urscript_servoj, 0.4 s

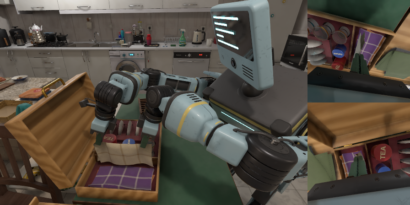R joints 139 24 -92 67 83 -94 -106, 685 -209 957, 26 -16 -95, -53 -85 0, 2. L joints 138 -2 -84 76 -91 86 -133, 541 -117 953, 25 -17 -95, 54 84 -1, 2. Torso joints 288. Base. Camera 736 342 1386, -41 -79 -46, -88 47 -1
servoj([2.4276, 0.4234, -1.6031, 1.1669, 1.4530, -1.6394, -1.8586]) # right
rq_move(251) # right
servoj([2.4053, -0.0350, -1.4691, 1.3265, -1.5810, 1.5006, -2.3277]) # left
rq_move(251) # left
set_torso([0.288])
set_base([0.000, 0.000, 0.0000])

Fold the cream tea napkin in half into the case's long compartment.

servoj([2.4273, 0.4232, -1.6031, 1.1659, 1.4531, -1.6392, -1.8590]) # right
rq_move(255) # right
servoj([2.4051, -0.0333, -1.4691, 1.3313, -1.5814, 1.5005, -2.3245]) # left
rq_move(255) # left
